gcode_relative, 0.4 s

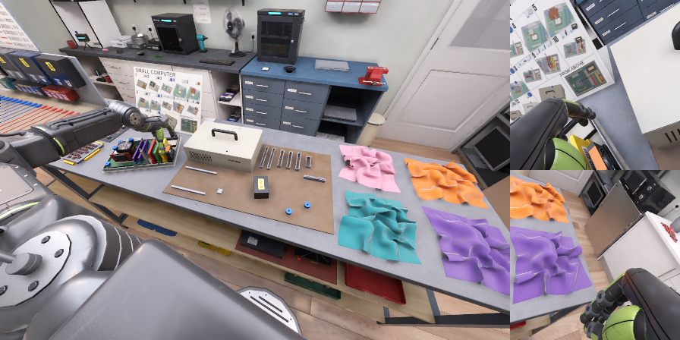R 348 -469 219, 0 0 -100, 82 -57 0, 0, tips 14 43 123, 24 50 125, 6 51 126, -10 41 60, -21 40 55. L 425 638 104, 1 -2 -100, -90 -43 0, 96, tips 15 12 123, 23 -106 124, 6 -105 126, -10 -41 66, -22 -39 59. Base. Head 28 48. Camera 90 38 572, 59 31 -74, 47 -88 0

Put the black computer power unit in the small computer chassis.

T2 G91 G1 X1.6 Y-10.7 Z5.8 A0.1 B-0.2 C-4.5 S95.5
T2 M100 (thumb) -0.1 -3.1 1.0
T2 M100 (index) 0.3 3.4 1.0
T2 M100 (middle) 0.1 4.1 0.1
